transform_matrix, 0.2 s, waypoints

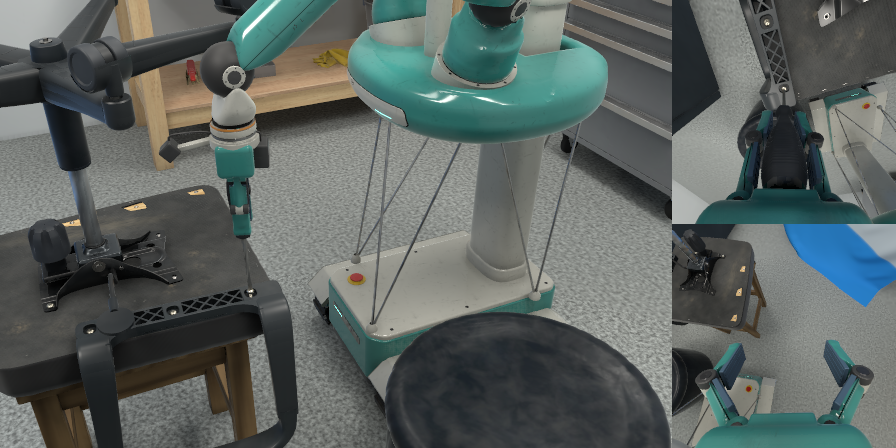R 458 -299 907, 65 12 -75, 19 -98 1, 96. L 586 340 739, 0 0 -100, -34 -94 0, 29. Camera 794 1208 1284, -32 -78 -53, -92 39 -1
right matrix: 0.737 0.187 0.649 0.458 0.145 -0.982 0.119 -0.299 0.660 0.007 -0.751 0.907; gripper: 0.096
left matrix: 0.941 -0.338 -0.001 0.586 -0.338 -0.941 0.002 0.340 -0.002 -0.001 -1.000 0.739; gripper: 0.029

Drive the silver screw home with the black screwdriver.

right matrix: 0.737 0.187 0.649 0.458 0.145 -0.982 0.118 -0.298 0.660 0.007 -0.751 0.907
left matrix: 0.685 -0.729 -0.001 0.585 -0.729 -0.685 0.002 0.340 -0.002 -0.001 -1.000 0.737; gripper: 0.000
